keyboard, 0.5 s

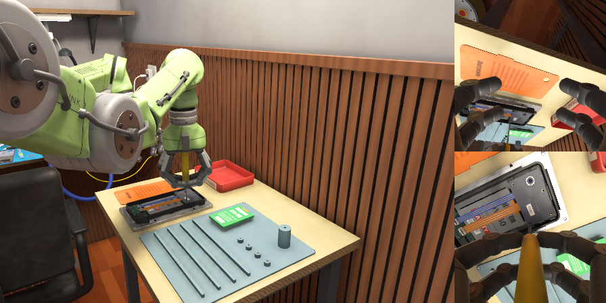R -94 326 687, 0 100 0, 98 0 19, 11, tips 19 -13 130, 18 13 131, -18 5 129, -18 -5 130. L -225 322 862, 34 91 -25, 60 0 80, 60, tips 18 38 139, 18 -38 139, -18 -38 138, -18 38 138. Base. Camera 1218, 0 34 94, 100 0 0

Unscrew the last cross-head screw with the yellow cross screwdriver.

R> a1 r3 e3 x11 L> x1
